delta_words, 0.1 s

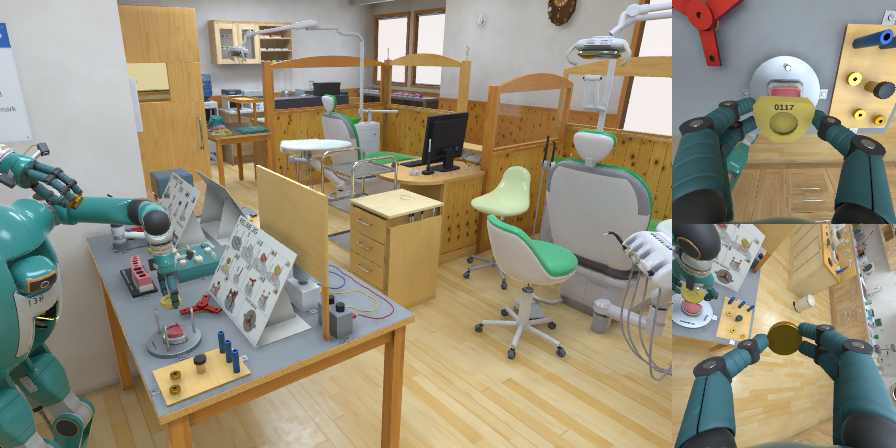R -594 300 983, 83 56 1, 47 -69 -54, 31, tips 0 -25 145, 12 23 146, -12 23 146. L -480 663 1178, 5 100 0, 52 -3 -85, 57, tips 0 37 145, 12 -38 147, -12 -36 147. Base. Camera 801, 0 35 94, 100 1 0

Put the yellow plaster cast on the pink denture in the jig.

R away 1 tipaway 0 close 15t500512496i500492498m500493498 L down 2 near 7 ccw 2 tipleft 2 close 15t500486497i500513498m500509498 B500500500
